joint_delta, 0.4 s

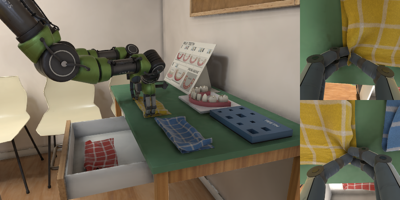R joints -23 26 64 39 -75 106, 576 64 797, 0 2 -100, 2 -100 -2, 0, tips 0 -4 140, 12 5 143, -12 7 144. L joints 18 22 69 40 -101 78, 577 305 794, 0 -3 -100, 2 -100 3, 0, tips 0 6 141, 12 -7 144, -12 -9 144. Torso joints 642. Base. Camera 333 -838 1147, 26 92 -30, 96 -28 -4

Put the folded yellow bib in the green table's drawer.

R497502495501504499500t500509495i500491496m500489495 L497500499500502502500t500487493i500511495m500512495 B500500500
